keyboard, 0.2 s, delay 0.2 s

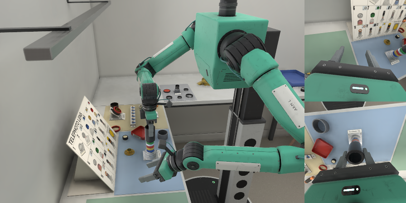R -19 625 947, 0 100 0, 18 0 -98, 49. L -30 627 671, -77 58 27, 33 0 94, 70. Base. Camera 776, -1 44 90, 100 1 0

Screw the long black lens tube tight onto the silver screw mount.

R> d1 f3 x10
